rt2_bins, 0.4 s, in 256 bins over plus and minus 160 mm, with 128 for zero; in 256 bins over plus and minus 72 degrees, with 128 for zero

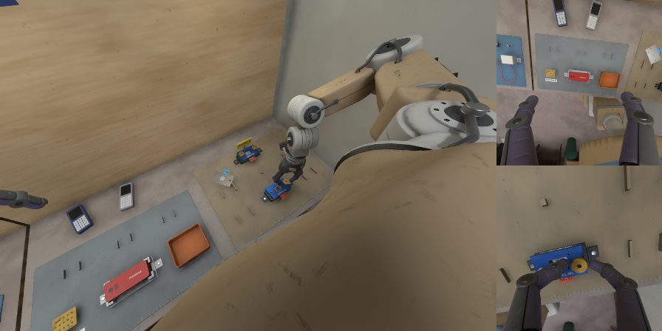R 212 -375 47, 0 0 -100, -40 -91 0, 31, tips 0 -24 146, 0 23 147. L 358 198 373, 0 0 -100, 0 -100 0, 126, tips 0 75 146, 0 -74 147. Base. Head -42 54. Camera 71 -50 606, 43 -39 -82, -67 -75 0

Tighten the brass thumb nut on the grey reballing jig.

0 128 128 128 128 127 219 219 128 133 128 128 122 128 128 128 128 128 128 128 0 128 128 128 128 128 128 128 128 128 128 128
